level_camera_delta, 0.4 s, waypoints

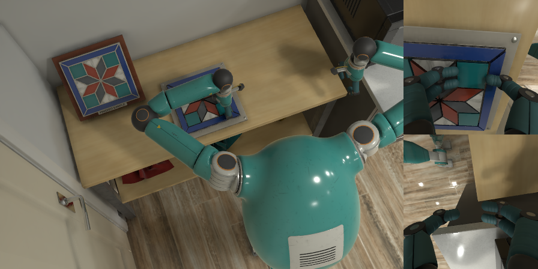R 434 1500 767, 0 100 -1, -21 1 98, 35, tips 0 -27 129, 12 25 131, -12 25 131. L -15 1624 743, 0 100 0, 34 0 -94, 43, tips 0 33 130, 12 -27 131, -12 -28 131. Base. Camera 1649, -6 93 36, 100 6 0

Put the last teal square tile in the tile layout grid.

R500500500500500500499t500500501i500500500m500500500 L500487501500500500502t500502502i500498500m500498500 B500500500
